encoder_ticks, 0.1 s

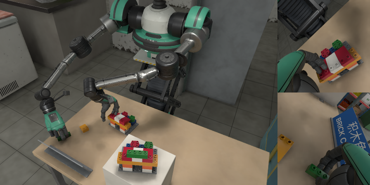R joints 66 31 -66 43 103 -58 -69, 623 -225 21, 0 0 -100, 45 89 0, 11, tips 15 34 124, 24 60 125, 6 60 126, -10 41 59, -22 41 54. L joints 83 -5 -91 48 99 -101 -134, 470 -49 102, 17 -2 -99, 98 -14 17, 57, tips 14 -10 124, 23 -83 125, 6 -82 124, -10 -40 66, -21 -39 60. Torso joints 254. Base. Camera 1020 410 812, -68 -37 -63, -47 88 0
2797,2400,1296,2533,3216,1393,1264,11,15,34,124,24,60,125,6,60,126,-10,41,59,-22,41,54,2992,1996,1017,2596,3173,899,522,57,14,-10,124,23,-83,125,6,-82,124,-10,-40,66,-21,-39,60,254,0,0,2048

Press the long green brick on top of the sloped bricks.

2799,2426,1293,2585,3206,1393,1302,0,18,63,111,21,47,120,5,44,118,-10,42,57,-22,41,52,3005,2009,1001,2626,3187,916,539,60,15,-10,124,23,-85,125,6,-86,127,-10,-41,66,-21,-39,60,254,0,0,2048
